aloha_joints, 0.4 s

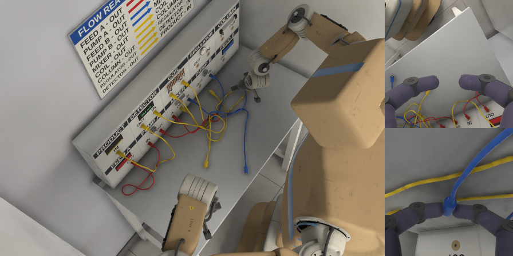R joints 62 51 -108 90 -43 -50 79, 399 -466 14, 37 -40 -84, 73 68 0, 7, tips 0 -13 130, 0 11 129. L joints 104 32 -102 125 -74 1 43, 334 180 231, 9 -11 -99, 77 64 0, 22, tips 0 20 130, 0 -19 131. Torso joints 660. Base. Camera 133 492 1390, 25 -44 -86, -93 -35 -9
[1.807, 0.551, -1.783, 2.181, -1.283, 0.011, 0.752, 0.17, 0.000, 0.020, 0.130, 0.000, -0.019, 0.131, 1.090, 0.896, -1.888, 1.577, -0.748, -0.869, 1.372, 0.06, 0.000, -0.013, 0.130, 0.000, 0.011, 0.129, 0.660, 0.000, 0.000, 0.000]

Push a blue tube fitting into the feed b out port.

[1.807, 0.550, -1.783, 2.181, -1.283, 0.011, 0.752, 0.17, 0.000, 0.020, 0.130, 0.000, -0.019, 0.131, 1.082, 0.874, -1.908, 1.442, -0.648, -0.778, 1.268, 0.00, 0.000, 0.007, 0.115, 0.000, -0.017, 0.108, 0.660, 0.000, 0.000, 0.000]
